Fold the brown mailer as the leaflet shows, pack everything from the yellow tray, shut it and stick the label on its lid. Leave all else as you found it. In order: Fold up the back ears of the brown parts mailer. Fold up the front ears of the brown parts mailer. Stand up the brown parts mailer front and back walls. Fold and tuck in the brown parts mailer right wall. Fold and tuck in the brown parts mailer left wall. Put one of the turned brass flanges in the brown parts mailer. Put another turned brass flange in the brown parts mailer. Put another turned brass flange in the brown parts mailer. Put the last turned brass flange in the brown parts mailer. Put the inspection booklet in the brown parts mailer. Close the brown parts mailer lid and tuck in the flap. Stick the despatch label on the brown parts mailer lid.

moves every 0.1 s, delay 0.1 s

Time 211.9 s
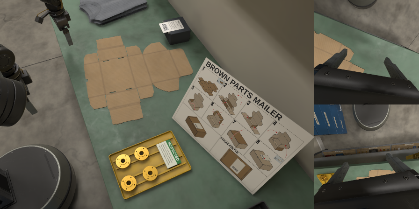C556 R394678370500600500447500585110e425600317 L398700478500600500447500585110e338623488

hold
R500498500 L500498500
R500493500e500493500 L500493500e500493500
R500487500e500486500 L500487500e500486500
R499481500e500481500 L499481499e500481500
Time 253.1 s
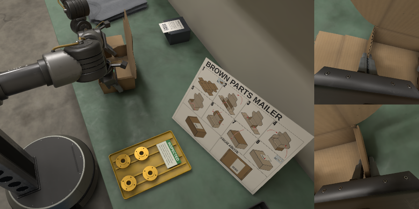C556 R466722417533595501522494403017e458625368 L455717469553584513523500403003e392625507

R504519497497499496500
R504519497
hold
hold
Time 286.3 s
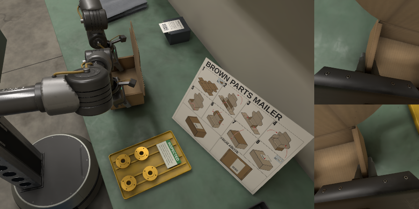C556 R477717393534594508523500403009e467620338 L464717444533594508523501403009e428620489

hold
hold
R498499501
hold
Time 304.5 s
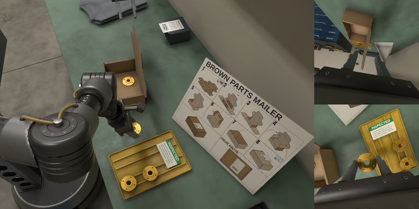C556 R486697356533594508525500403055e465604294 L476666468518561423597500523050e398614523

R477499558501501501500
R478500560502501502500e504499562
R478500561502500502500e500499560
R479499560502499502500e496501558
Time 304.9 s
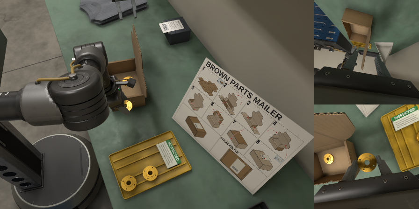C556 R477696380531595509523502403055e468602319 L476665468518561423597500523050e398614523

R479499559502500502500e493504555
R480499559503500501500e490504553
R480499559503500501500
R480501557502500502500
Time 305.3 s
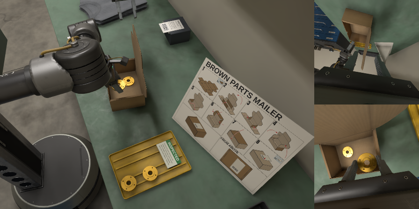C556 R468696405529595512523505403055e465603343 L476665468518561423597500523050e398614523

R482507551502500502500
R486515540
R492527524
R497538511501499500500
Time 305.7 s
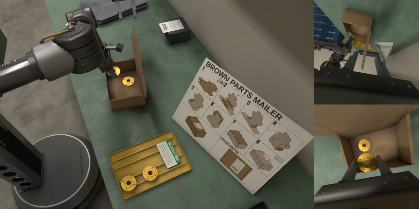C556 R461701425526595514523508403055e459608361 L476666469518561423597500523050e398614523

R499544502
R500542499501500500500e498529502
R500534498e497521503
R500524499500500500514e498515501
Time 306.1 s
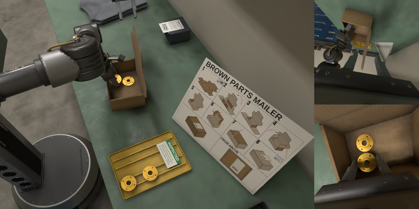C556 R461719427526595515523508403055e457621366 L476666468518561423597500523050e398614523

R500512499500500500510
hold
R500502498
R501497499
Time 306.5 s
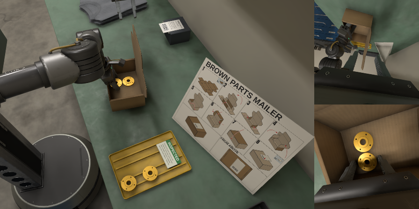C556 R460723427526595515523508403064e456625366 L476665468518561423597500523050e398614523

R501474499
R501449498500500500503
R502440492
R505448483500500499500
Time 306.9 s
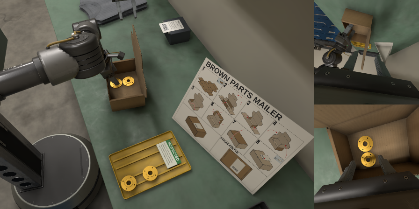C556 R461709426526595515523508403068e457617365 L476666468518561423597500523050e398614523

R512466465499500499500
R518484448498500499500e516480457
R522495437498500498500
R522498434498500498500
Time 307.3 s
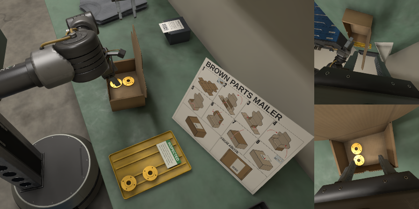C556 R468697406529595513524506403068e465604346 L476665468518561423597500523050e398614523

R521499435497500498500
R521498435497501498500
R522499435497500498500
R523499435e499495437
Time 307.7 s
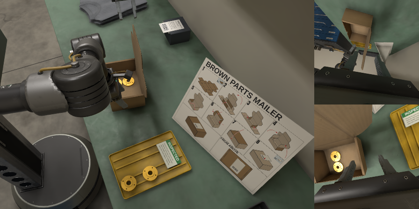C556 R476696382531594510523503403068e468603327 L476665468518561423597500523050e398614523

R524499436498500499500
R524499437499500499500
R525502438499499499500
R526506440
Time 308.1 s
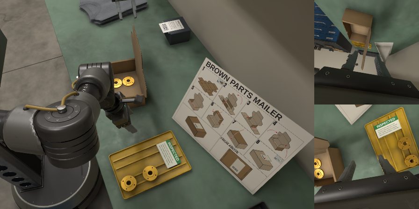C556 R486696356533594508524500403068e466602300 L476665468518561423597500523050e398614523

R527513441500498500500e480512444
R527520442e479513451
R526525444500499500500
R523526449500499500500
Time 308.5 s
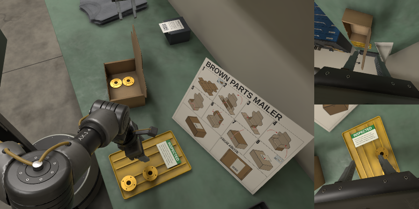C556 R497703331532594509526500404068e458606276 L476666468518561423597500523050e398614523

R514518467500499499500
R505506488
hold
hold
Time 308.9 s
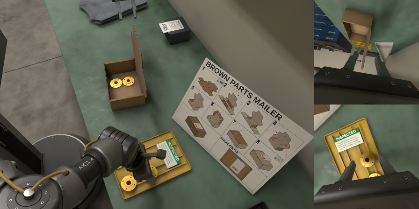C556 R503709319533594510527500404068e454612267 L476665468518561423597500523050e398614523

hold
hold
R500517499500501500500
R500532499500502500500
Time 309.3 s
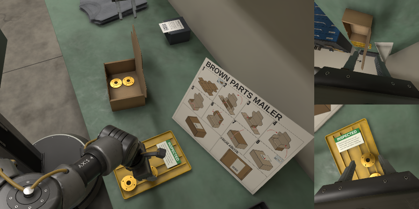C556 R503709320533594509527500404068e454612267 L476665468518561423597500523050e398614523

R499533500500502500500
R500521501
R499511500
R499504499
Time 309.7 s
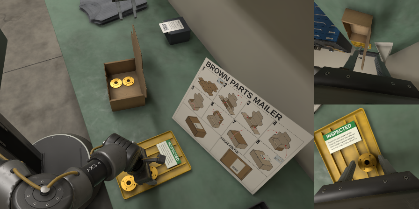C556 R503721320533594509525500403068e455619269 L476666468518561423597500523050e398614523

R500501499
hold
hold
R500500501500500500481
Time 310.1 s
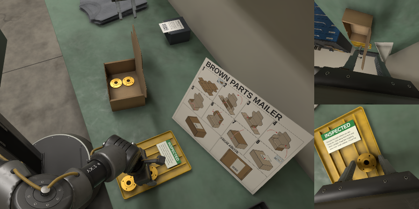C556 R502722319533594509525500403068e455620269 L476665468518561423597500523050e398614523

hold
hold
hold
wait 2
R499484502500500500490e500488499
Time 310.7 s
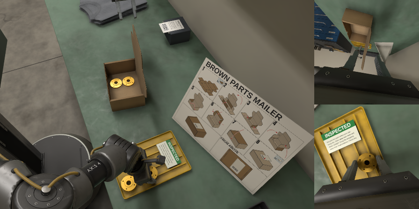C556 R502722320533594509525500403055e455620269 L476665468518561423597500523050e398614523

R496468507e501478499
R491457519
R485455530500501501500
R483458540
